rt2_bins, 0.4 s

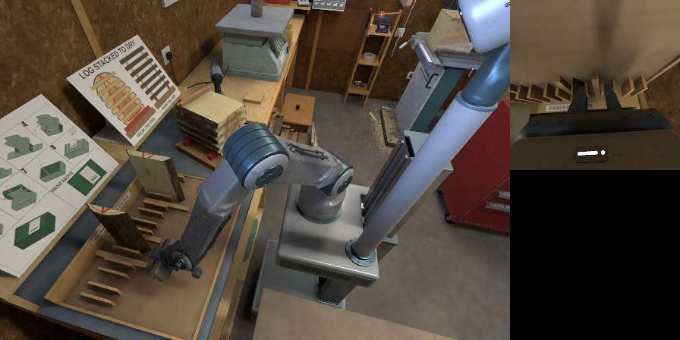R 549 314 67, 71 0 -70, 0 100 0, 34. Base. Camera 173 547 844, 14 -66 -73, -97 -23 2

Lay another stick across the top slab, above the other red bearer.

0 140 128 117 128 128 128 176 128 128 128
